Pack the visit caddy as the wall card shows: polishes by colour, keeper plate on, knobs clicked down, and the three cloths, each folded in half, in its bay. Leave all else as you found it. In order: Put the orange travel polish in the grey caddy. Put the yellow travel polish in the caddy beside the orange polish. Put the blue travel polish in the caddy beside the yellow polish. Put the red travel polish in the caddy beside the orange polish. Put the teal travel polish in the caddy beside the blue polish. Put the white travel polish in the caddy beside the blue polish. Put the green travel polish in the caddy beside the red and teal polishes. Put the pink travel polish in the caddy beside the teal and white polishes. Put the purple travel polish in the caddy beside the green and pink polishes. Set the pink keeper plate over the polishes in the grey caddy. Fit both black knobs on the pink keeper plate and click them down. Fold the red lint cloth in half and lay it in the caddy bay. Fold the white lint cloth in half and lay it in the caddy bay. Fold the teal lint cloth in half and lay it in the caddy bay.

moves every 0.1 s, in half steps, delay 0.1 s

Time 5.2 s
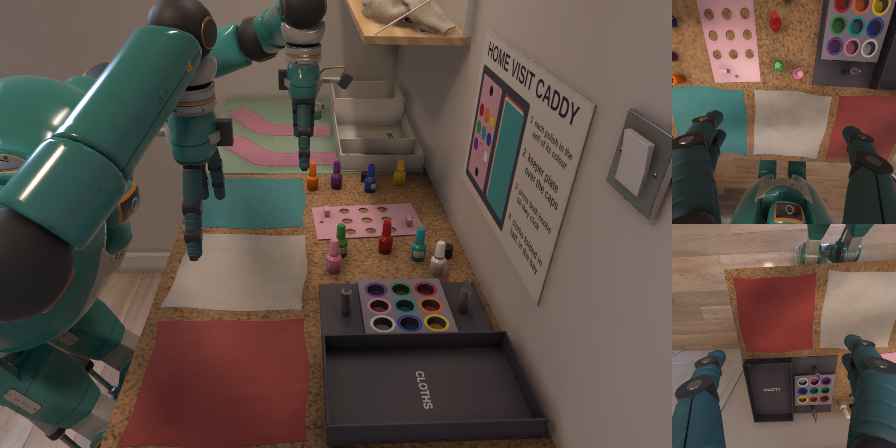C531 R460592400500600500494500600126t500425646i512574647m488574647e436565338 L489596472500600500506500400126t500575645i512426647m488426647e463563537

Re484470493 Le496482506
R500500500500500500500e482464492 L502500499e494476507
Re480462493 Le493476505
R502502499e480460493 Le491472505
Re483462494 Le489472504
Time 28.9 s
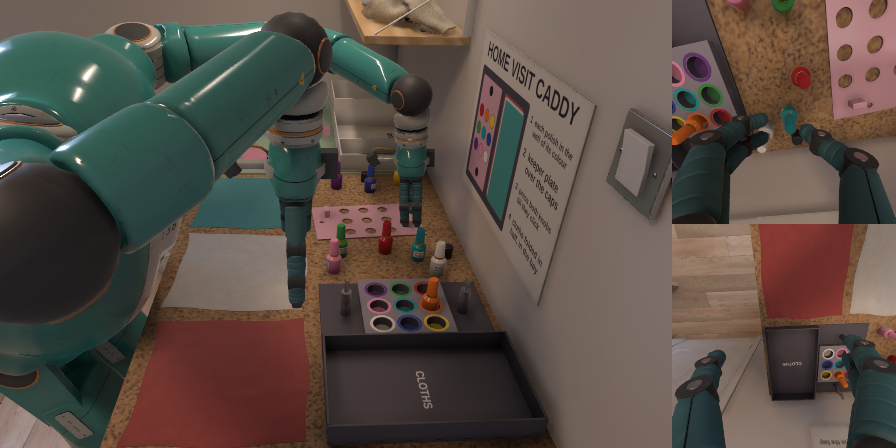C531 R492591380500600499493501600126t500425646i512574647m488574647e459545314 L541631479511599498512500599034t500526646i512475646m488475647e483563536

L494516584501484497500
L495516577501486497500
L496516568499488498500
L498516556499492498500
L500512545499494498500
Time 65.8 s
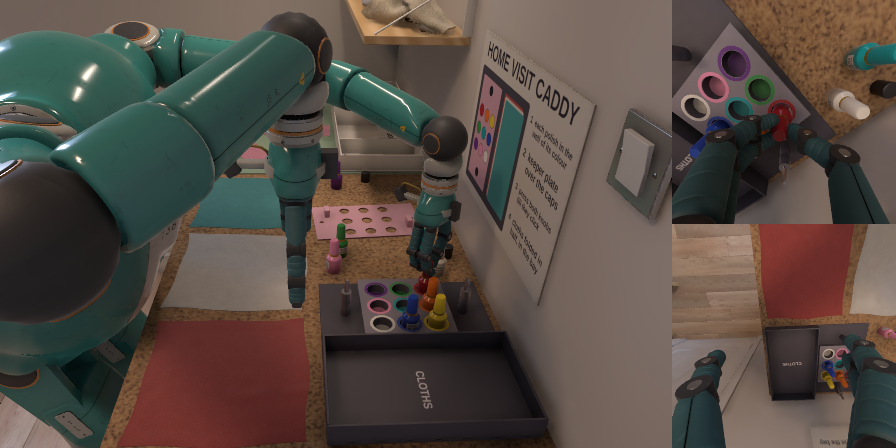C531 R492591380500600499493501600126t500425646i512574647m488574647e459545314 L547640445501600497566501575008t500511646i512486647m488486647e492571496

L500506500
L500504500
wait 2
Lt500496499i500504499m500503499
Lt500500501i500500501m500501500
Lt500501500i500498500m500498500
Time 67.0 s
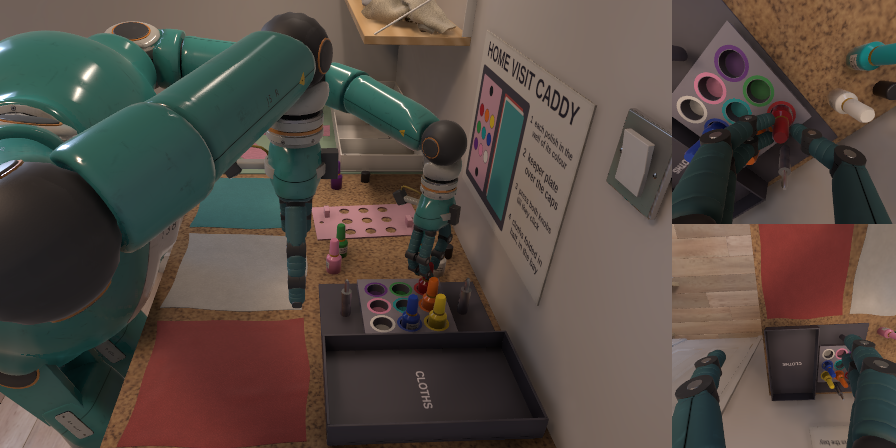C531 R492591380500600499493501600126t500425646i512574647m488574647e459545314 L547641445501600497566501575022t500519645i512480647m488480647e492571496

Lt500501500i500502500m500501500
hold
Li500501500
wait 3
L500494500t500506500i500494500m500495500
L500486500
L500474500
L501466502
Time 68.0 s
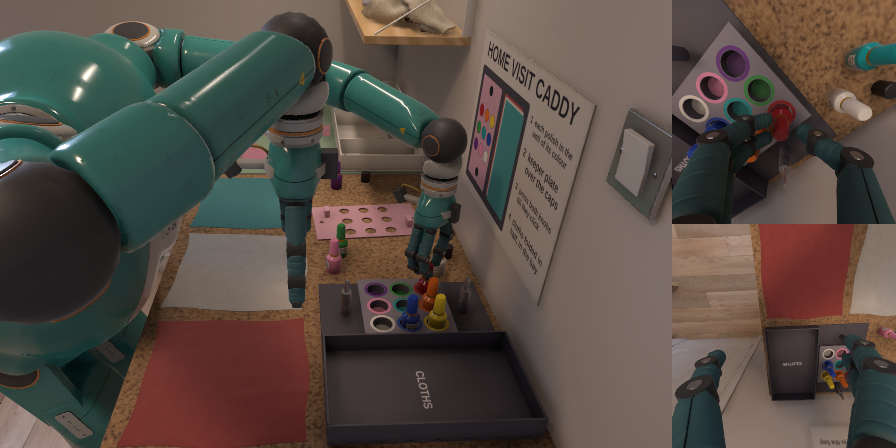C531 R492591380500600499493501600126t500425646i512574647m488574647e459545314 L547639445501600497566501575030t500524646i512477647m488478647e492570497

L500462506
L501466513
L501474525500498500500
L502484538501494502500
L500496551501490502500
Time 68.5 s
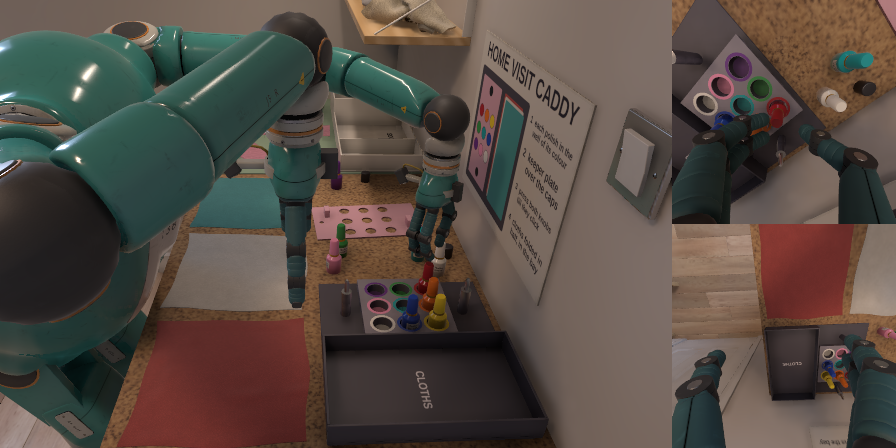C531 R492591380500600499493501600126t500425646i512574647m488574647e459545314 L547630449502600497565501576032t500525646i512476647m488477647e492565502

L501502564501488502500
L503502574503488501500
L503502574503488501500
L502502568503488501500
L502504561501490502500
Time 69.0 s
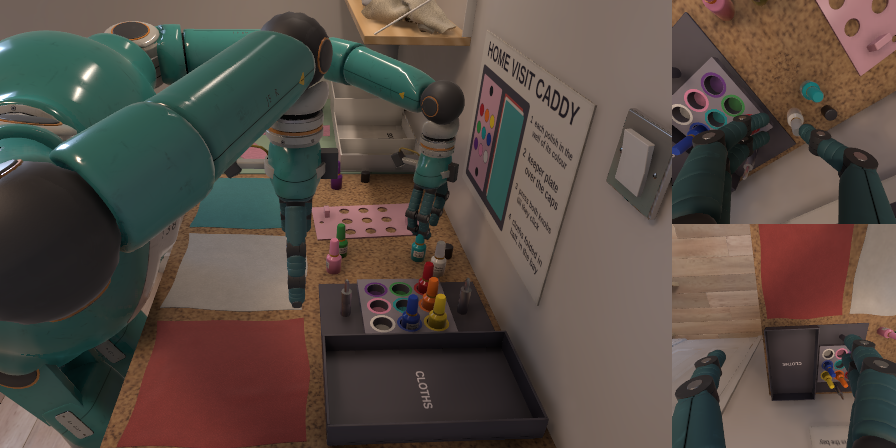C531 R492591380500600499493501600126t500425646i512574647m488574647e459545314 L548630467501600499557500582032t500525646i512476647m488477647e490565516

L503510546501492502500
L502520533
L502532521502498499500
L501540513
L500538504
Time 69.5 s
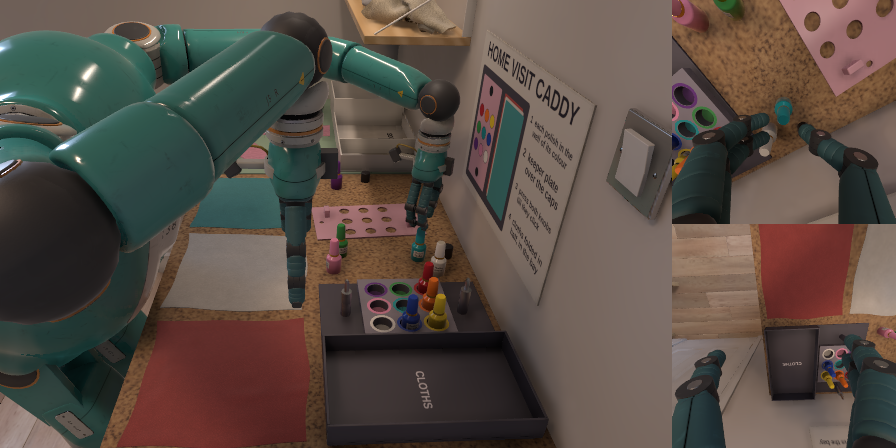C531 R492591380500600499493501600126t500425646i512574647m488574647e459545314 L548637477500600500552500585032t500525646i512476647m488477647e489568521

L501534502
L500524500
L500514500
L500506500
hold
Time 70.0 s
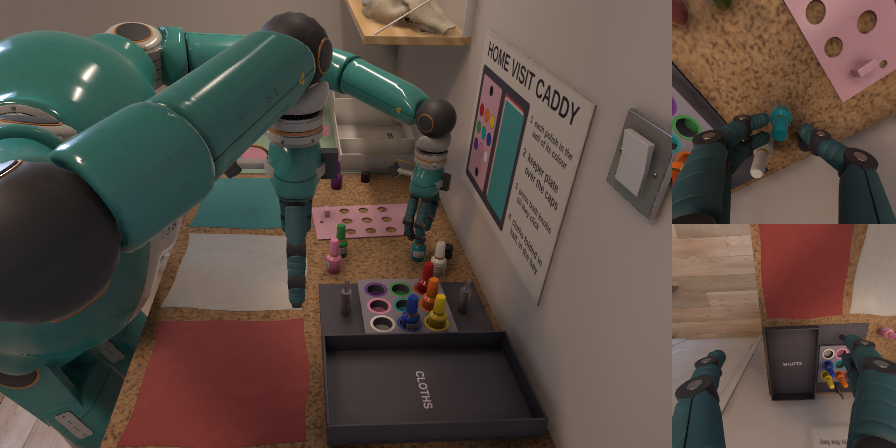C531 R492591380500600499493501600126t500425646i512574647m488574647e459545314 L548642477500600500553500585032t500525646i512476647m488477647e489570521

hold
hold
Lt500495500i500505500m500506500
hold
Lt500495500i500505500m500506500
Lt500495500i500506500m500506500
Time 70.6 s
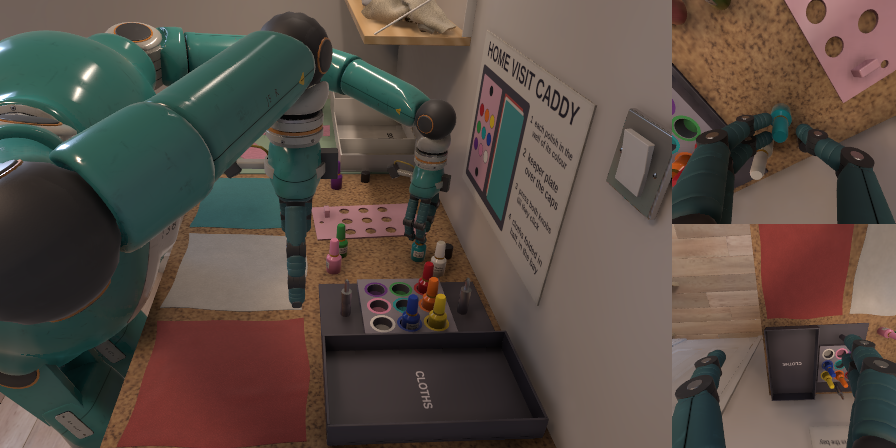C531 R492591380500600499493501600126t500425646i512574647m488574647e459545314 L548642477500600500553500585022t500520646i512481647m488482647e489571521

Lt500495500i500505500m500506500
Lt500495500i500506500m500506500
Lt500495500i500506500m500506500
Lt500495500i500506500m500506500
Lt500500499i500501500
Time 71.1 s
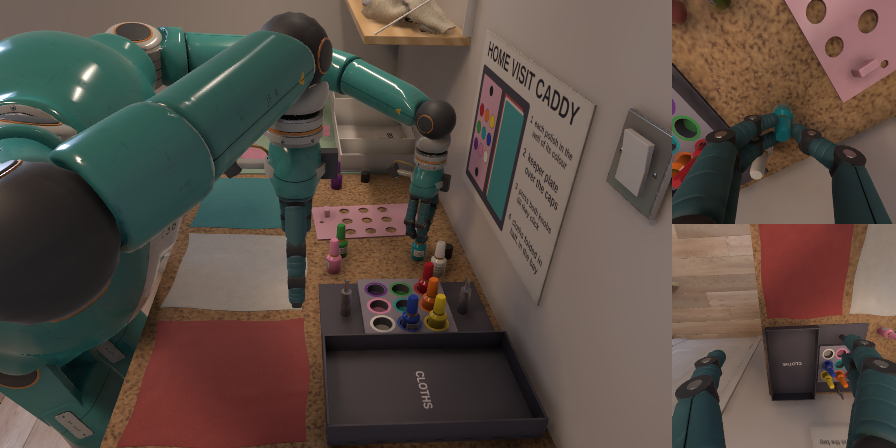C531 R492591380500600499493501600126t500425646i512574647m488574647e459545314 L548642477500600500553500585010t500515646i512487648m488489648e489571521

Lt500496498i500503498m500504498
Lt500491496i500506497m500506496
Lt500489496i500507497m500506496
Lt500492497i500505498m500505498
hold
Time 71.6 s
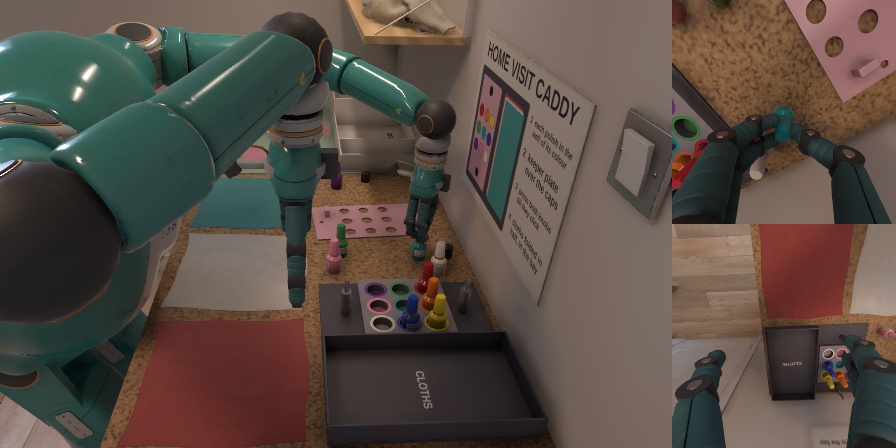C531 R492591380500600499493501600126t500425646i512574647m488574647e459545314 L548642477500600500553500585008t500514645i512488647m488490647e489571521

Li500506498m500506498
hold
hold
Lt500492497
hold
Li500507497m500507497
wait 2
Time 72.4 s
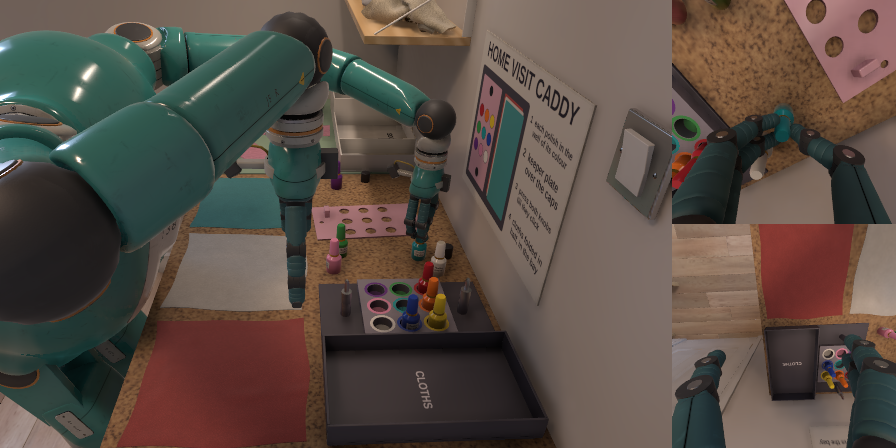C531 R492591380500600499493501600126t500425646i512574647m488574647e459545314 L548642477500600500553500585008t500514645i512488646m488490647e489571521

L500494500t500491496
L498486501m500507497
L500472500i500507497
L500458500t500491496i500508497
L499444498m500508497
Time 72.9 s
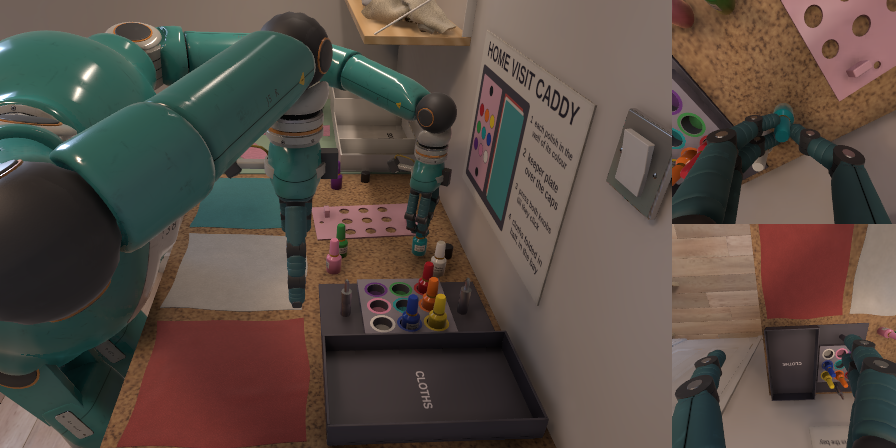C531 R492591380500600499493501600126t500425646i512574647m488574647e459545314 L548637477500600500552500585008t500513645i512488646m488490647e489568522

L500434500t500490496
L499434498e500458500
L497440493
L495452482
L494464472498502501500
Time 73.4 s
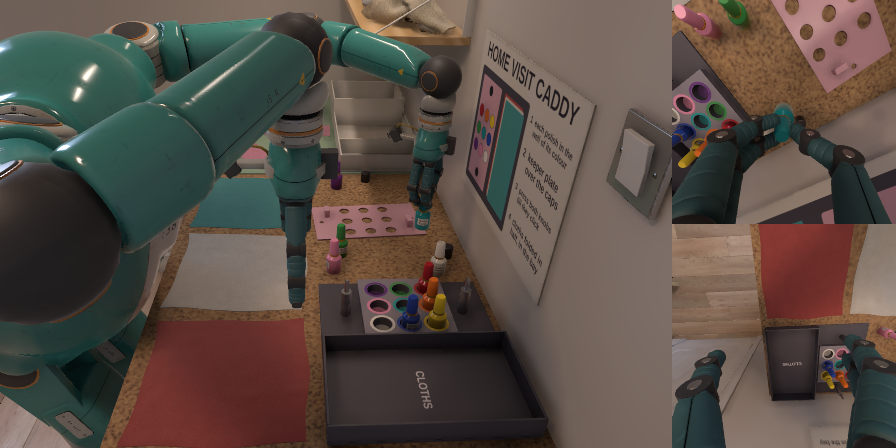C531 R492591380500600499493501600126t500425646i512574647m488574647e459545314 L548620475500600500553500585008t500513645i512488646m488490647e489558521

L488480457499504503500
L484488442501508502500
L482496425500510500500
L479498418500510500500
L477500412500510500500
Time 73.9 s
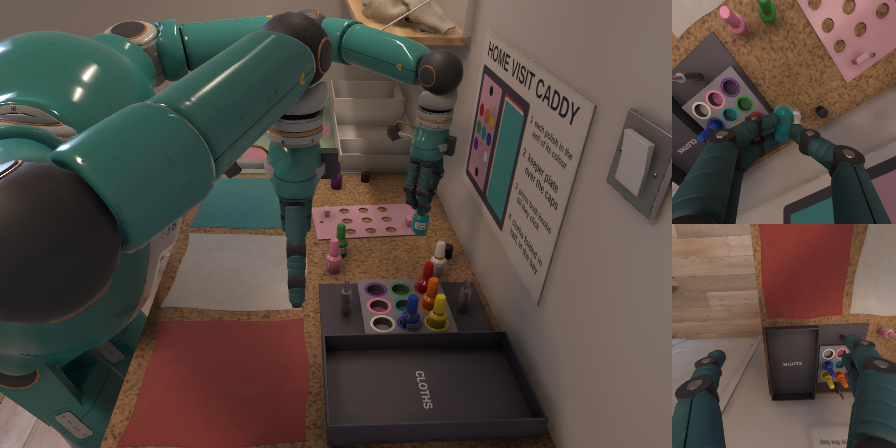C531 R492591380500600499493501600126t500425646i512574647m488574647e459545314 L544618459500600500558501581008t500513645i512488646m488490647e491557512

L477500412500510500500
L479500418500510500500
L480500426499508498500
L483504438499506498500
L487512449498506501500
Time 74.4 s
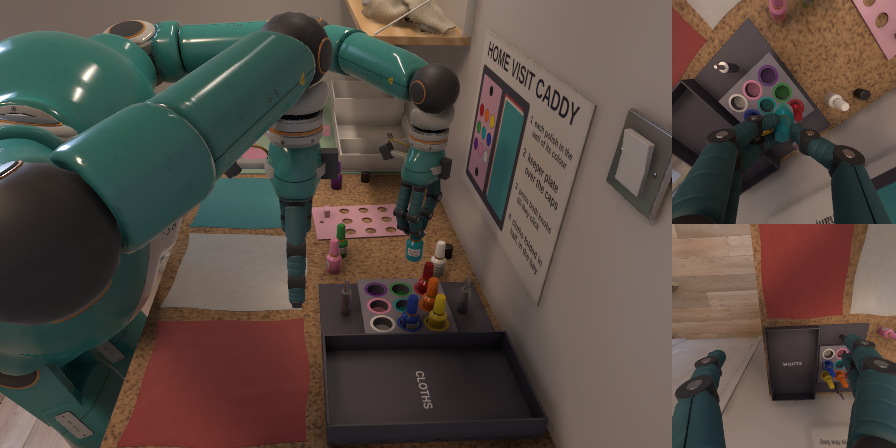C531 R492591380500600499493501600126t500425646i512574647m488574647e459545314 L538618438500600500565500576008t500513645i512488646m488490647e492557497

L491524465
L493536477500502500500
L498548488
L500552496
L500548500
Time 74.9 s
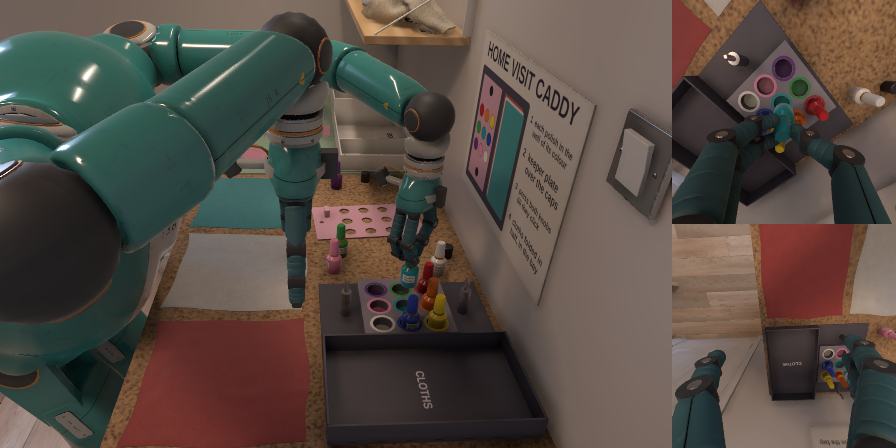C531 R492591380500600499493501600126t500425646i512574647m488574647e459545314 L537630432500600500566500575008t500513645i512488646m488490647e492563492

L501538502
L500524500
L500514500
L500506500
hold
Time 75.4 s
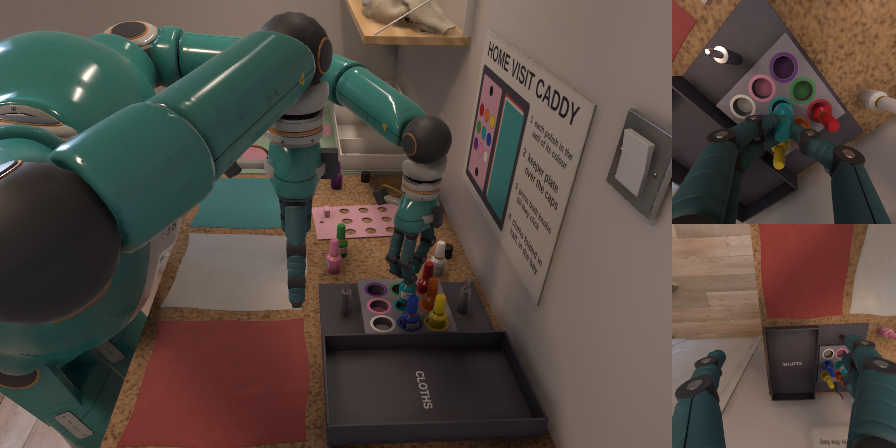C531 R492591380500600499493501600126t500425646i512574647m488574647e459545314 L537634433500600500566500575008t500513645i512488646m488490647e492566492

L500500500
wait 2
L497500499497500499500
L497502497
L497504499497500499500
L499506498497500499500
L500506500
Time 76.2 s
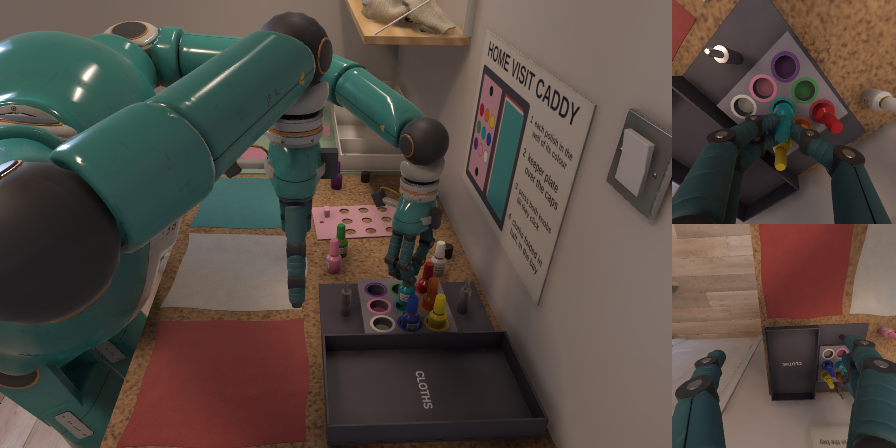C531 R492591380500600499493501600126t500425646i512574647m488574647e459545314 L536635432501600498566501575008t500513645i512488646m488490647e492567493

L500508500
L500510500
L500510500
L500508500
L500508500
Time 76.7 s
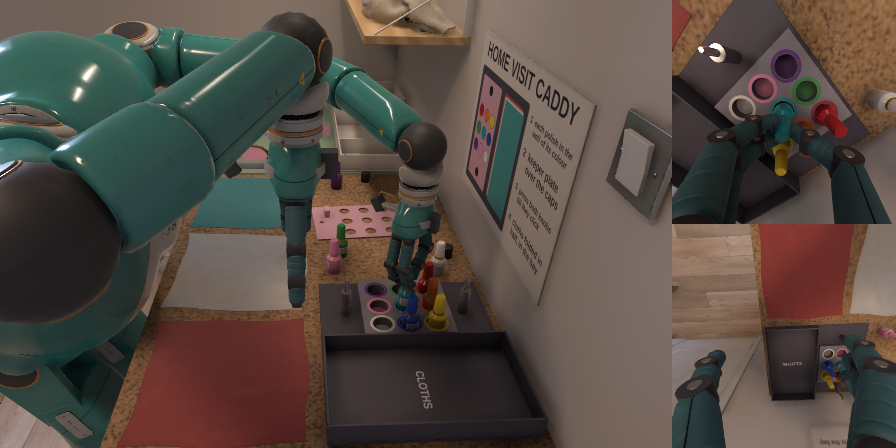C531 R492591380500600499493501600126t500425646i512574647m488574647e459545314 L536637432501600497566501575008t500513645i512488646m488490647e492568493

L500510500
L500510500
L500508500
L501508502
L501508502
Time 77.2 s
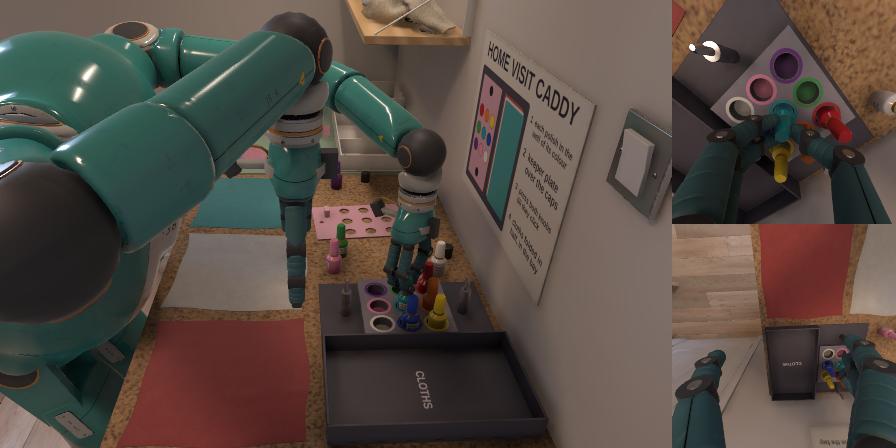C531 R492591380500600499493501600126t500425646i512574647m488574647e459545314 L536640432501600497566501575008t500513645i512488646m488490647e492570493

L500508500
hold
hold
Lt500493498i500506498m500506498
L500504500t500498499i500502499m500502499
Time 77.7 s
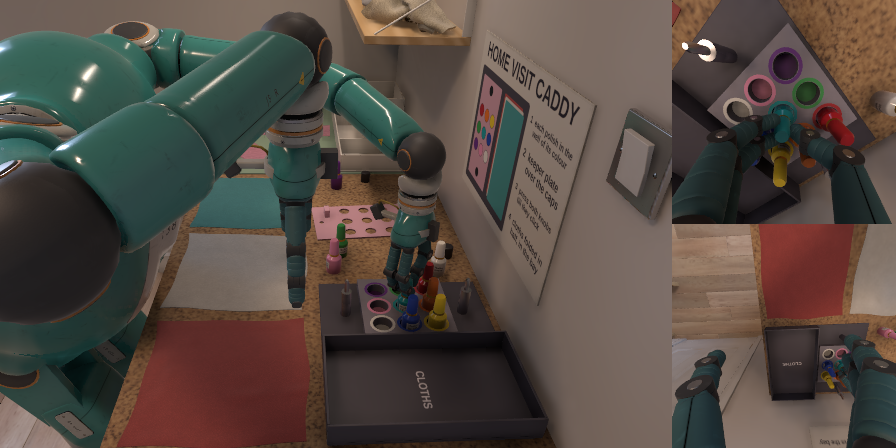C531 R492591380500600499493501600126t500425646i512574647m488574647e459545314 L536641432501600497566501575008t500514645i512488646m488490647e492570493

Lt500501500i500499500m500499500
Lt500502500i500498500m500498500
Lt500503500i500496500m500496500
Lt500504500i500496500m500496500
Lm500496500
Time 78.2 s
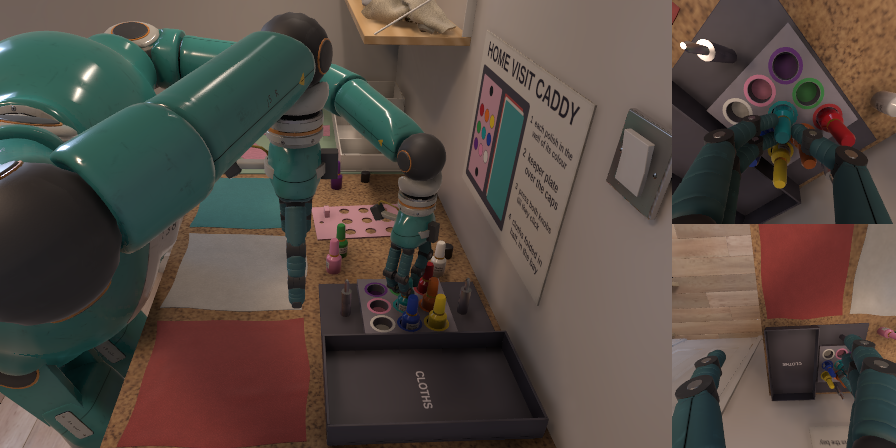C531 R492591380500600499493501600126t500425646i512574647m488574647e459545314 L536642432501600497566501575015t500517645i512484646m488486647e492570493

Lt500501500m500496500
Li500499500
hold
Lt500501500
Lt500501500m500499500
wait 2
L500494500t500506500i500493500m500494500
L500484500
L500472500
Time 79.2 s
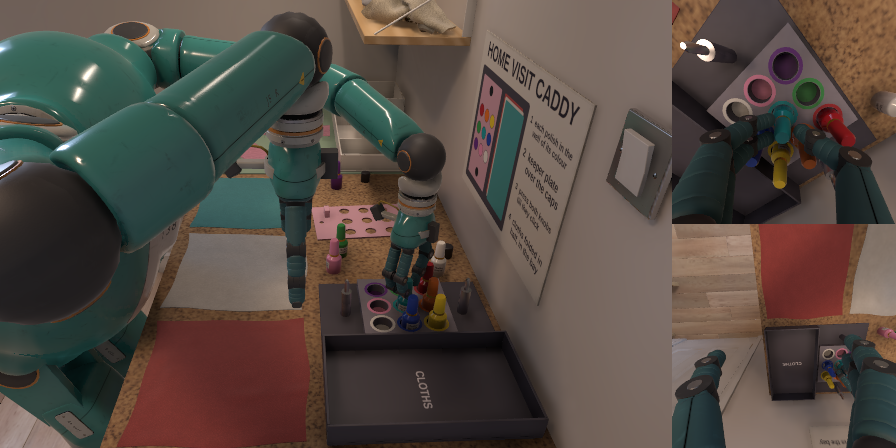C531 R492591380500600499493501600126t500425646i512574647m488574647e459545314 L536641432501600497566501575025t500522645i512480646m488480647e492569493

L501462502i500498500
L503460507
L508464514
L516476526501496502500
L523488538501494502500
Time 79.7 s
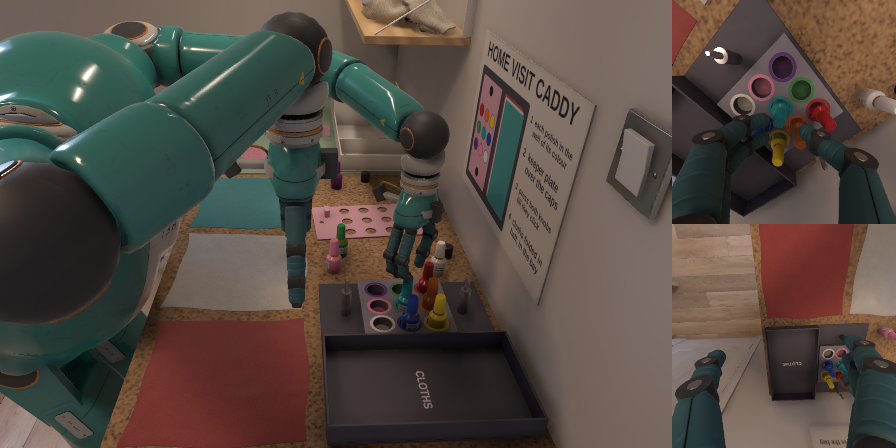C531 R492591380500600499493501600126t500425646i512574647m488574647e459545314 L537631434501600497566501575032t500525645i512476646m488476647e492565495

L531496552501492502500
L537498563502490499500
L544500571502488499500
L545500573503488501500
L542500570503488501500
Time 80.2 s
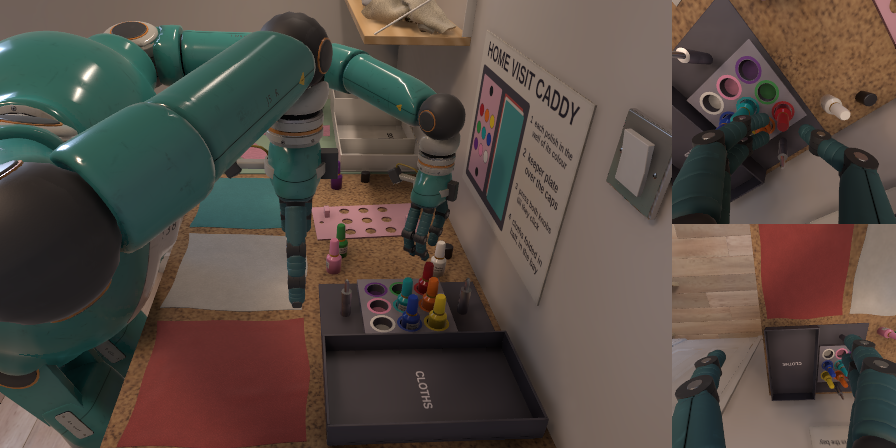C531 R492591380500600499493501600126t500425646i512574647m488574647e459545314 L547630450500600499559501581032t500525645i512476646m488476647e492565502

L536502559502490499500
L529508549502492499500
L523514538500494500500
L514526525
L508536514
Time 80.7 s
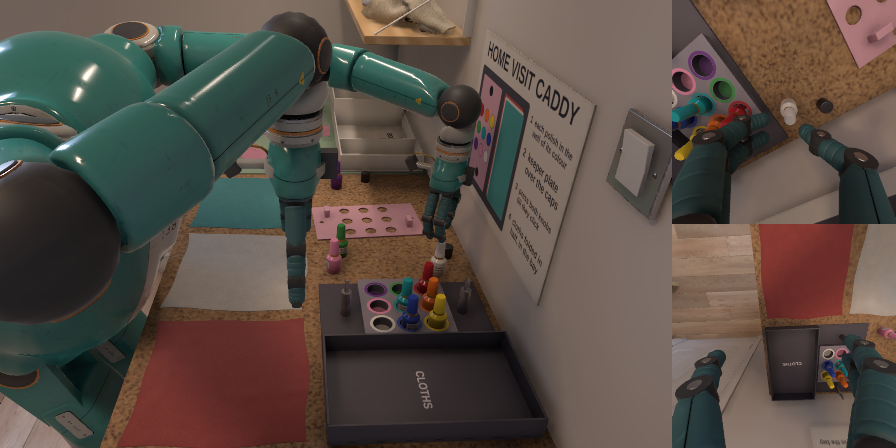C531 R492591380500600499493501600126t500425646i512574647m488574647e459545314 L555633464500600499552501585032t500525645i512476646m488476647e492567503

L505540507502500499500
L503536501
L501524497
L500516500
hold
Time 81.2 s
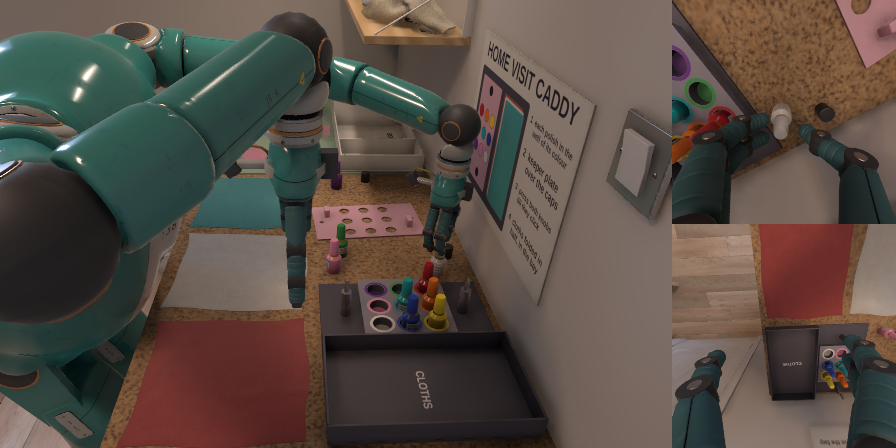C531 R492591380500600499493501600126t500425646i512574647m488574647e459545314 L556641465500600500552500585032t500525645i512476646m488476647e492571502

hold
hold
L502500499t500496500i500504500m500505500
L502502499i500505500
Lt500496500m500505500
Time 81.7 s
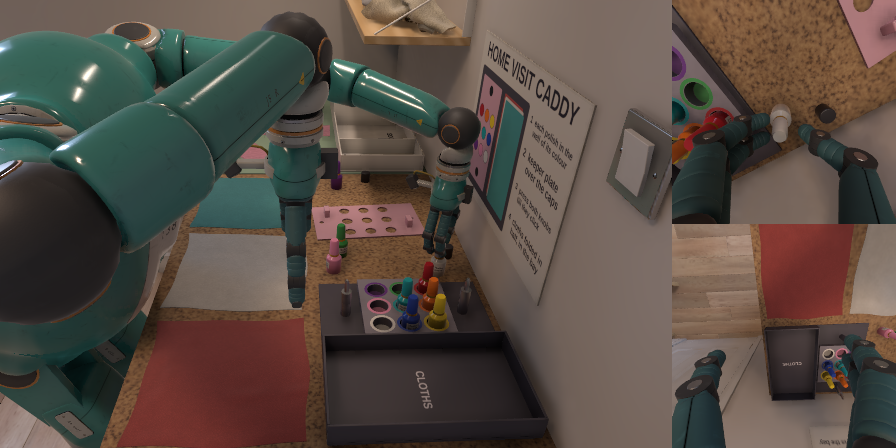C531 R492591380500600499493501600126t500425646i512574647m488574647e459545314 L556642465500600500552500585025t500522645i512479646m488480647e492572501

L500502500t500496500i500505500m500505500
Lt500496500i500505500m500505500
Lt500496500i500505500m500505500
Lt500496500i500505500m500506500
Lt500496500i500505500m500506500
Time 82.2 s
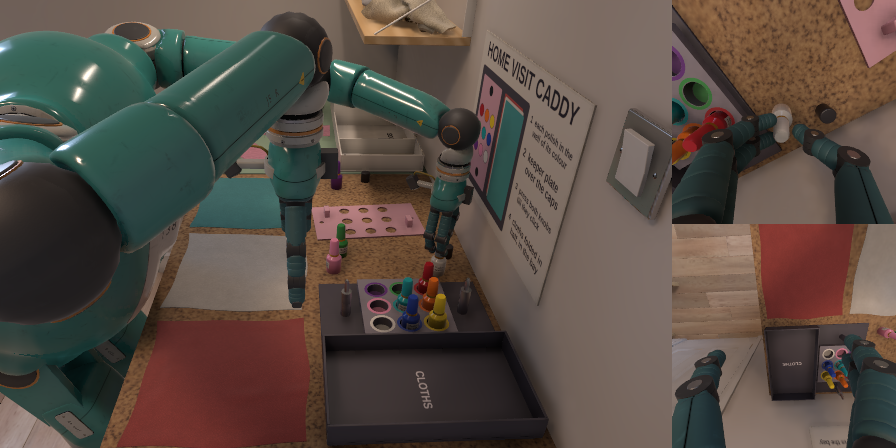C531 R492591380500600499493501600126t500425646i512574647m488574647e459545314 L556642465500600500552500585014t500517645i512485647m488486647e492572501

Lt500496500i500505500m500506500
Lt500501500i500505500m500501499
Lt500499500i500501500m500502499
Lt500495498i500503499m500505498
Lt500490497i500504498m500507498
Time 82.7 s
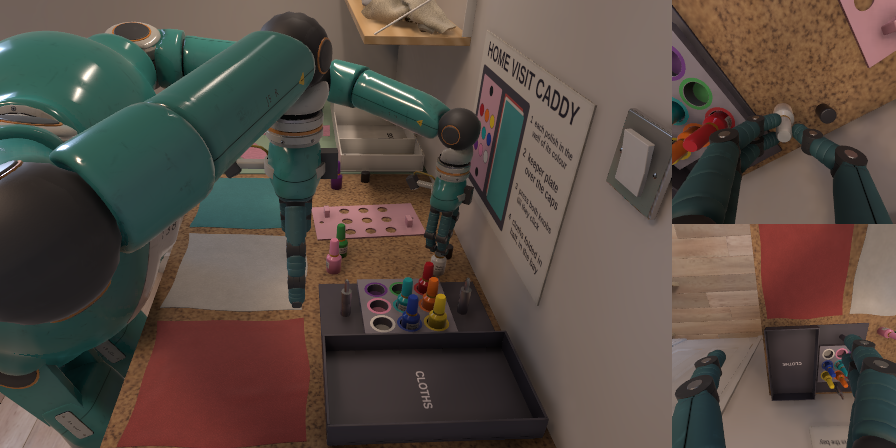C531 R492591380500600499493501600126t500425646i512574647m488574647e459545314 L556642465500600500552500585010t500516646i512489647m488489647e492572501

Lt500491497
L500498500i500505498m500507498
L500492500
L500484500
L500470500
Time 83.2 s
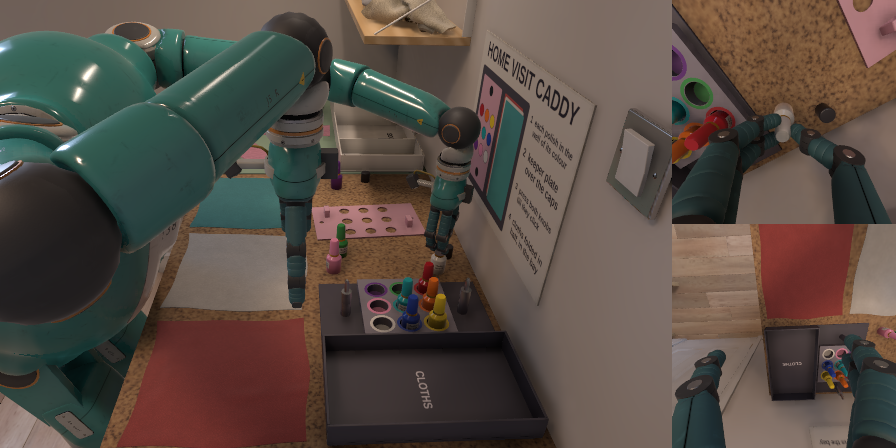C531 R492591380500600499493501600126t500425646i512574647m488574647e459545314 L556640465500600500552500585008t500514645i512489647m488489647e492571501

L500456500
L500440500
L499432498
L498434494
L495442491
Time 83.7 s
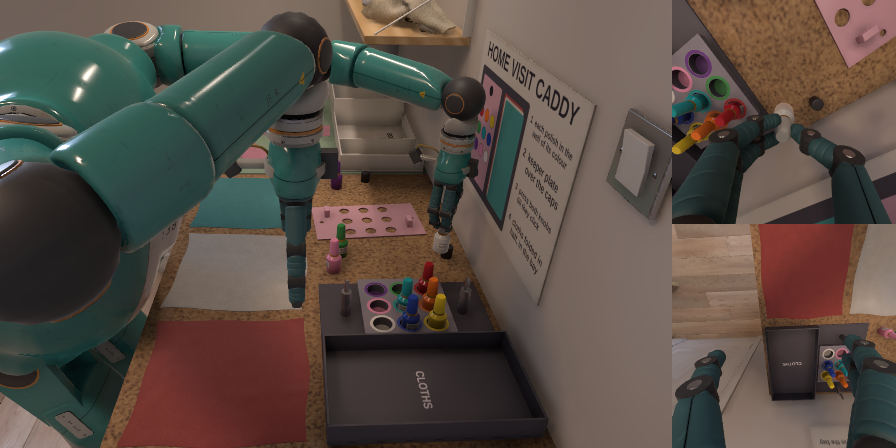C531 R492591380500600499493501600126t500425646i512574647m488574647e459545314 L556625465500600500552500585008t500514645i512489647m488489647e492563503

L487454482
L478468470500504500500
L468484455501506502500
L460494440499508503500
L453500428498508501500
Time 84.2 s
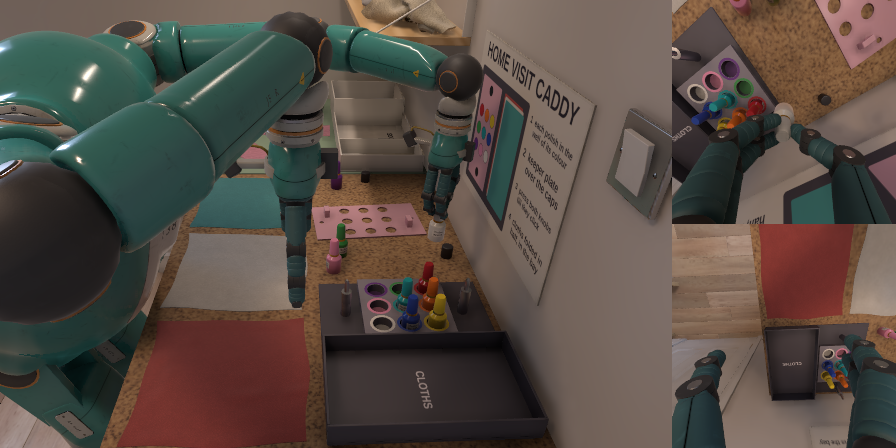C531 R492591380500600499493501600126t500425646i512574647m488574647e459545314 L548618453499600500556500583008t500514645i512489647m488489647e492558502

L448500421500508500500
L444500421500510500500
L444500421500510500500
L447500424500508500500
L451500429498508501500
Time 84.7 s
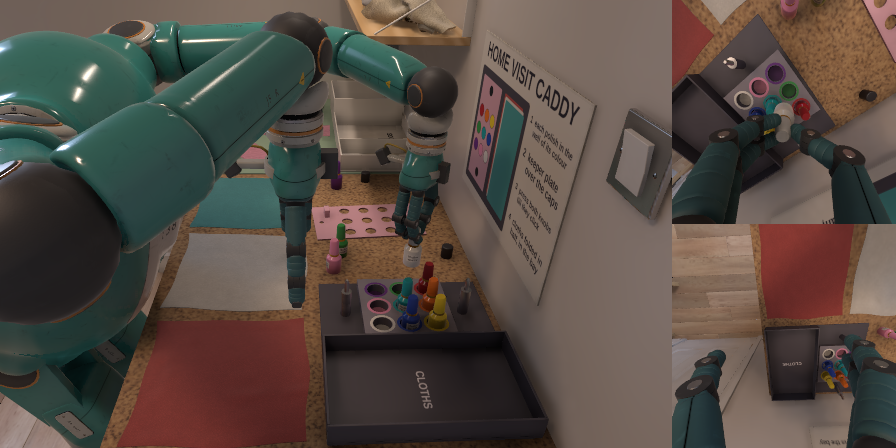C531 R492591380500600499493501600126t500425646i512574647m488574647e459545314 L534618432500600500563500578008t500514645i512489647m488489647e492557495

L457502437498508501500
L465506447500506500500
L474518461500504500500
L482530475
L491546486
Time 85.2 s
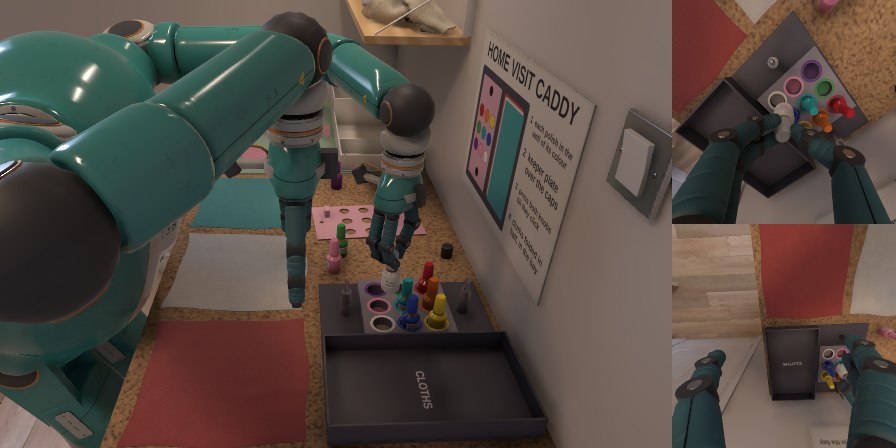C531 R492591380500600499493501600126t500425646i512574647m488574647e459545314 L526623421500600500566500575008t500514645i512489647m488489647e491559487

L498554494
L499550498
L500540500500502500500
L500528500
L500518500
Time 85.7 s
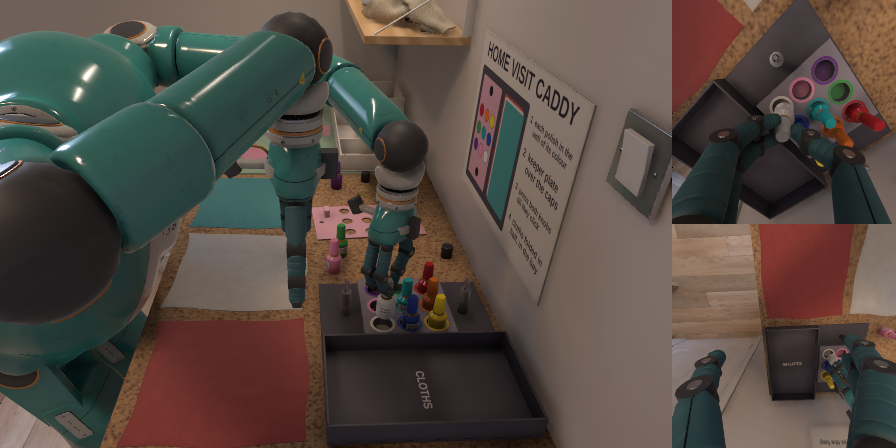C531 R492591380500600499493501600126t500425646i512574647m488574647e459545314 L526633420500600500567500575008t500514645i512489647m488489647e491565486

hold
hold
hold
L500500500499500498500
L497502499497500497500
L497504497495500498500
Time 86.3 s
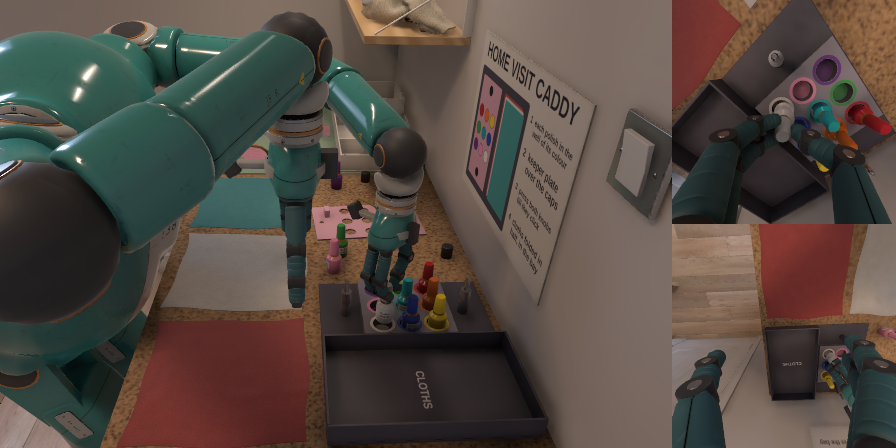C531 R492591380500600499493501600126t500425646i512574647m488574647e459545314 L526634420501600499567500574008t500514645i512489647m488489647e491566487

L499504498
L500506500
L500508500
L499508498
L500508500
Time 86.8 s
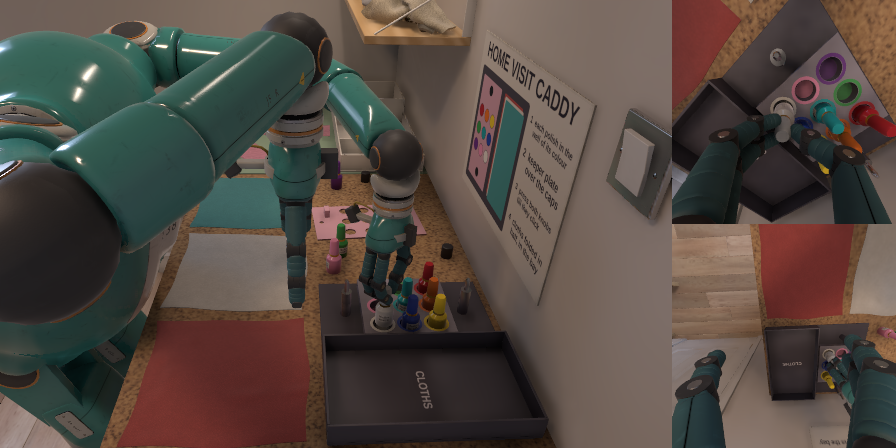C531 R492591380500600499493501600126t500425646i512574647m488574647e459545314 L525636420501600497567501575008t500514645i512489647m488489647e491567487

L500510500
L500510500
L500508500
L500508500
L500508500
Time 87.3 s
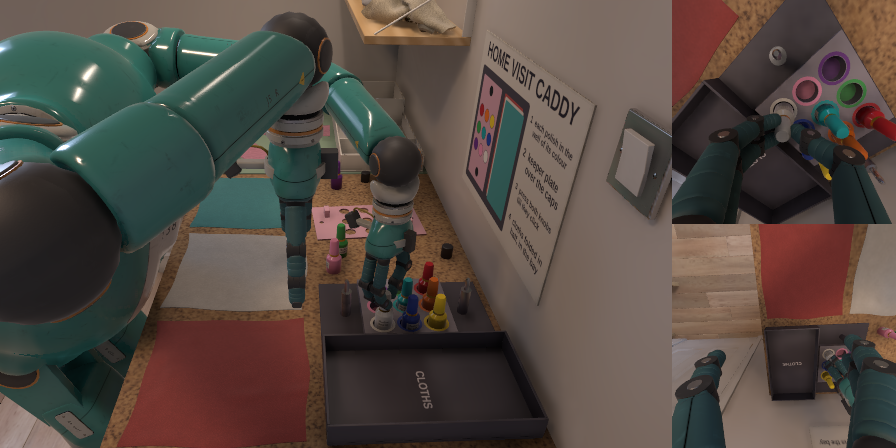C531 R492591380500600499493501600126t500425646i512574647m488574647e459545314 L525638420501600497567501575008t500514645i512489647m488489647e491568487

L500510500
L500508500
L500508500
L500506500
hold
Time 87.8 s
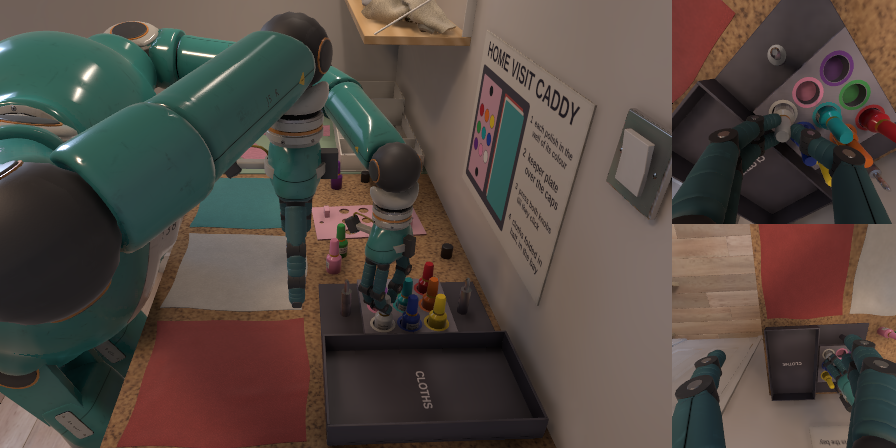C531 R492591380500600499493501600126t500425646i512574647m488574647e459545314 L525641420501600497567501575008t500514645i512489647m488489647e491569487

Li500506497m500508497
Lt500491497i500507497
Lt500490496i500508497m500509496
Lt500495498i500504499m500505498
Lt500501500i500500501m500500501
Lt500502500i500498500m500498500
Lt500503500i500497500m500497500
Lt500503500i500496500m500496500
L500502500t500504500i500494500m500492500
Lt500502500m500494499
Lm500497499
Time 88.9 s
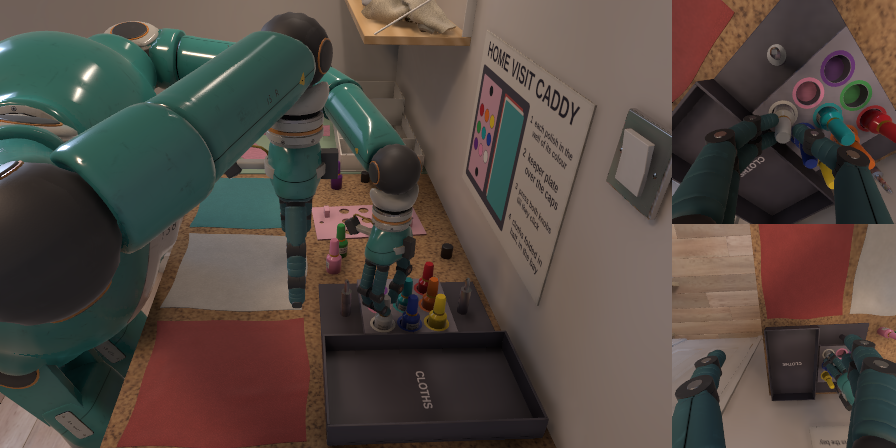C531 R492591380500600499493501600126t500425646i512574647m488574647e459545314 L525641420501600497567501575019t500519646i512484647m488483647e491569487

hold
hold
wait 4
L500494500t500505500i500494500m500494500
L500486500
L500472500
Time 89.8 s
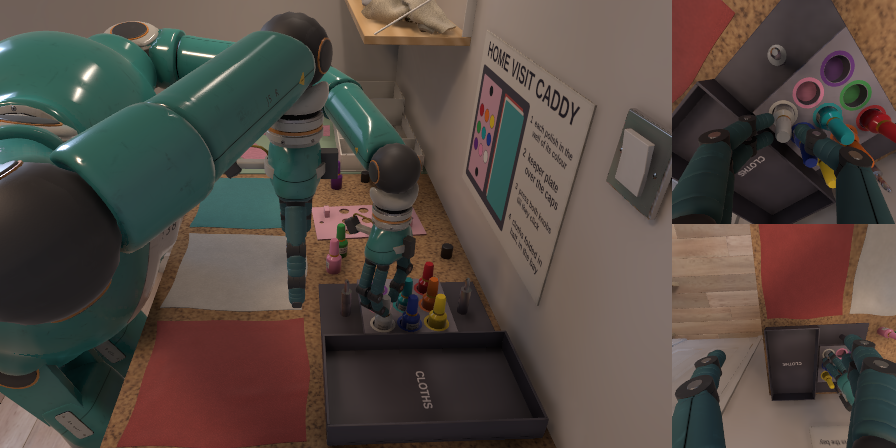C531 R492591380500600499493501600126t500425646i512574647m488574647e459545314 L525640420501600497567501575028t500523646i512479647m488478647e491569487

L498460501t500502500
L497458508
L496466519500498500500
L491478533
L487488546500498500500
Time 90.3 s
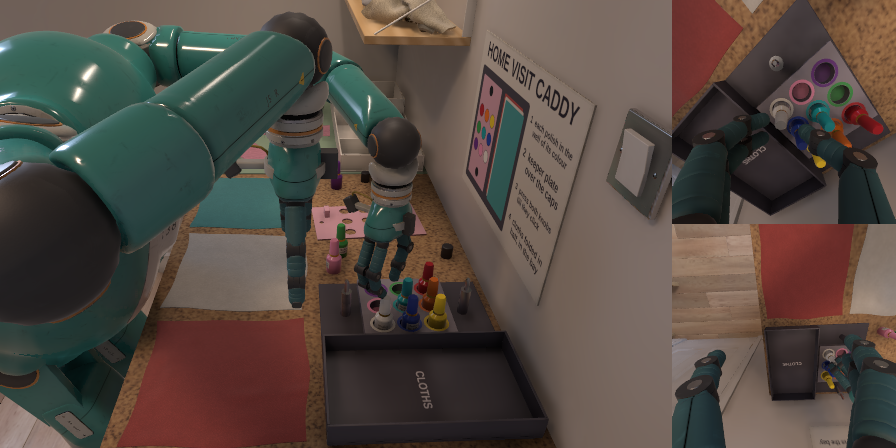C531 R492591380500600499493501600126t500425646i512574647m488574647e459545314 L524630425502600497566501575032t500525646i512476647m488476647e492563492

L481496563501498502500
L477500575503496501500
L475502585503496501500
L474502589501496502500
L475502591501496502500
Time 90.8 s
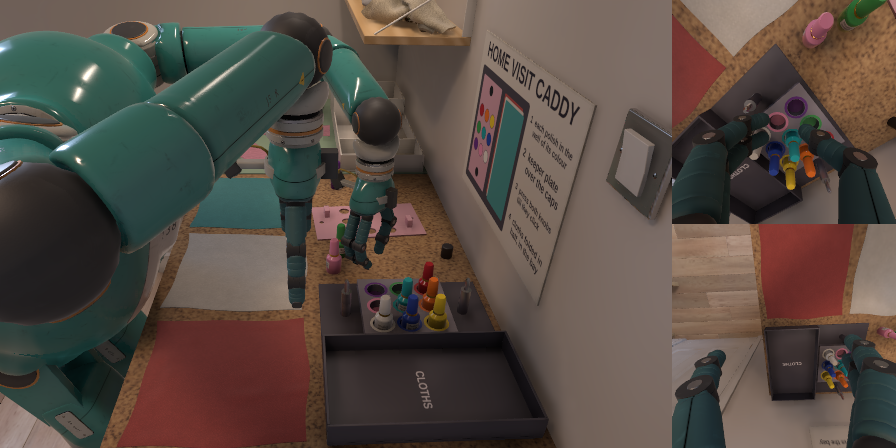C531 R492591380500600499493501600126t500425646i512574647m488574647e459545314 L518630444501600498564501577032t500525646i512476647m488476647e491561514

L475500591503496501500
L474502589503496501500
L474502587501496502500e469486581
L475502580501496502500
L478500571503496501500
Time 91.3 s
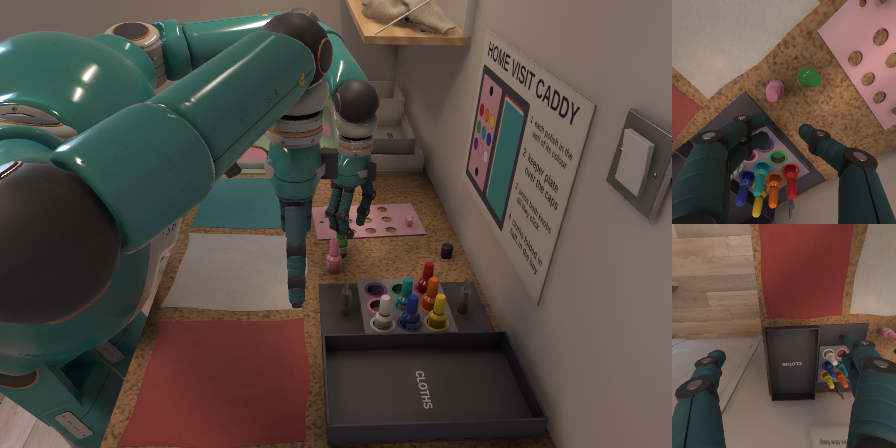C531 R492591380500600499493501600126t500425646i512574647m488574647e459545314 L510631469501600499560500580032t500525646i512476647m488476647e483558536

L484506558
L487514546501498502500
L491526531
L495536519
L499540509
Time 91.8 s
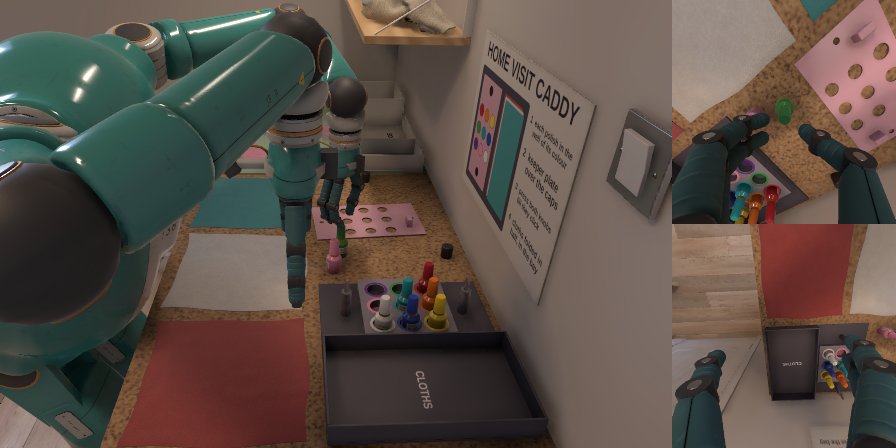C531 R492591380500600499493501600126t500425646i512574647m488574647e459545314 L508637479500600500559500580032t500525646i512476647m488476647e478560545

L501538502
L502528499
L500516500
L500506500
hold
